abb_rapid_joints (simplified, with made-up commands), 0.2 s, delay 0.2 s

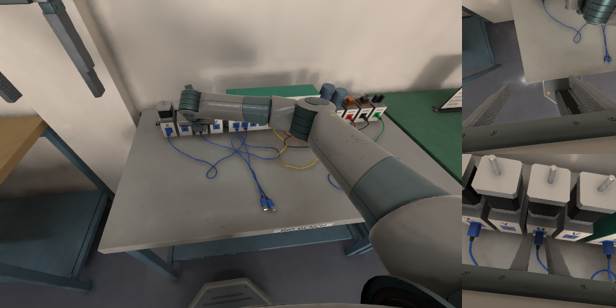R joints 77 8 -87 82 -135 81 77, 755 52 54, 54 0 -84, -1 -100 0, 27. L joints 141 48 -107 113 129 -98 62, 455 258 423, 0 0 -100, 0 -100 0, 128. Torso joints 728. Base. Camera 134 -7 590, 65 -8 -75, -12 -99 0
T_ROB_R: MoveAbsJ [76.6,7.6,-86.8,81.9,-135.4,81.1,77.0], v10, fine, tool0;
T_ROB_R: g_MoveTo 26.8;
T_ROB_L: MoveAbsJ [140.7,48.1,-106.8,112.7,128.6,-97.9,62.3], v10, fine, tool0;
T_ROB_L: g_MoveTo 128.0;
Set_torso [727.6];
Set_base [0.0,0.0,0.0];

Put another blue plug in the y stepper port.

T_ROB_R: MoveAbsJ [77.7,8.0,-85.8,83.9,-133.5,83.3,77.3], v60, fine, tool0;
Set_base [-0.2,0.0,0.0];
